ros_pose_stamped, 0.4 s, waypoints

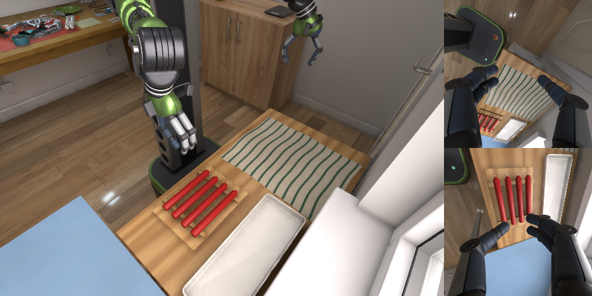R 376 -333 200, 37 2 -93, 93 4 37, 28, tips 0 -23 146, 12 22 146, -12 22 146. L 369 214 230, 0 0 -100, 89 45 0, 66, tips 0 42 145, 12 -40 146, -12 -40 146. Base. Camera 733 -570 626, -47 51 -72, 72 69 2
right_pose: {position: {x: 0.3757, y: -0.3333, z: 0.1997}, orientation: {x: 0.679, y: 0.710, z: 0.136, w: 0.131}}
right_gripper: {position: 0.0276}
right_thumb: {thumb_x: 0.0000, thumb_y: -0.0229, thumb_z: 0.1455}
right_index: {index_x: 0.0115, index_y: 0.0217, index_z: 0.1463}
right_middle: {middle_x: -0.0115, middle_y: 0.0217, middle_z: 0.1463}
left_pose: {position: {x: 0.3690, y: 0.2136, z: 0.2296}, orientation: {x: -0.525, y: -0.851, z: 0.000, w: 0.002}}
left_gripper: {position: 0.0655}
left_thumb: {thumb_x: 0.0000, thumb_y: 0.0422, thumb_z: 0.1453}
left_index: {index_x: 0.0115, index_y: -0.0405, index_z: 0.1464}
left_middle: {middle_x: -0.0115, middle_y: -0.0405, middle_z: 0.1464}
base: {forward: 0.0000, left: 0.0000, turn_left: 0.000}

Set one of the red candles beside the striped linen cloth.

right_pose: {position: {x: 0.3761, y: -0.3331, z: 0.0995}, orientation: {x: 0.679, y: 0.710, z: 0.135, w: 0.131}}
right_thumb: {thumb_x: 0.0000, thumb_y: -0.0230, thumb_z: 0.1458}
right_index: {index_x: 0.0115, index_y: 0.0221, index_z: 0.1464}
right_middle: {middle_x: -0.0115, middle_y: 0.0221, middle_z: 0.1464}
left_pose: {position: {x: 0.3690, y: 0.2145, z: 0.1291}, orientation: {x: -0.525, y: -0.851, z: 0.001, w: 0.003}}
left_gripper: {position: 0.0662}
left_thumb: {thumb_x: 0.0000, thumb_y: 0.0426, thumb_z: 0.1452}
left_index: {index_x: 0.0115, index_y: -0.0410, index_z: 0.1462}
left_middle: {middle_x: -0.0115, middle_y: -0.0410, middle_z: 0.1462}
base: {forward: 0.0000, left: 0.0001, turn_left: 0.000}
